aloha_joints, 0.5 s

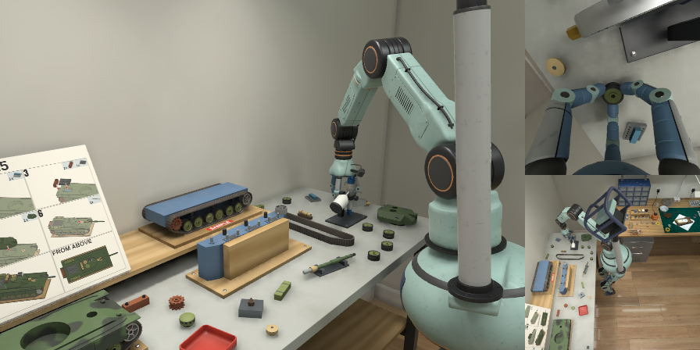R joints 40 41 92 7 45 -79, 390 -346 23, -4 4 -100, 83 56 -1, 26, tips 0 -20 145, 19 10 145, -18 11 145. Torso joints 277. Base. Camera -151 973 530, 53 -80 -28, -83 -55 0
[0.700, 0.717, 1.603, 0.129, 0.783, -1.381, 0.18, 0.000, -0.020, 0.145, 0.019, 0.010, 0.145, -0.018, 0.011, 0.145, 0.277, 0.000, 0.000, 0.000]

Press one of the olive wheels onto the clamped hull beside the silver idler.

[0.651, 0.509, 1.678, 0.106, 0.910, -1.355, 0.08, 0.000, 0.000, 0.135, -0.006, -0.002, 0.131, 0.006, -0.004, 0.131, 0.277, 0.000, 0.000, 0.000]
